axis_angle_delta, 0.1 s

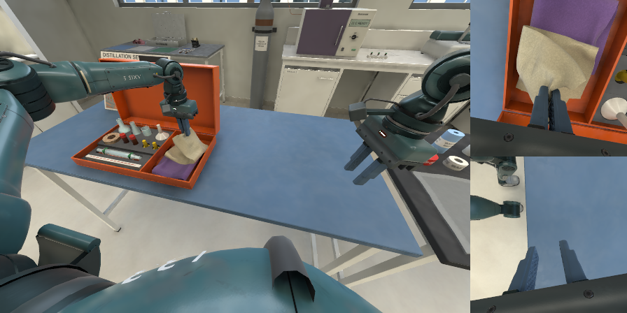R 405 -188 178, -3 14 -99, 97 23 0, 31. L 546 319 106, 0 -2 -100, 2 100 -2, 4. Base. Head 14 44. Camera 109 20 458, 70 17 -69, 24 -97 0

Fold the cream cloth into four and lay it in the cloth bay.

right position: 0.0 0.0 0.0
left position: 0.0 1.6 -1.3; rotation: -0.98 0.22 0.00 1.1; gripper: 0.6
base: 0.0 0.0 0.0
head: -0.1 0.0
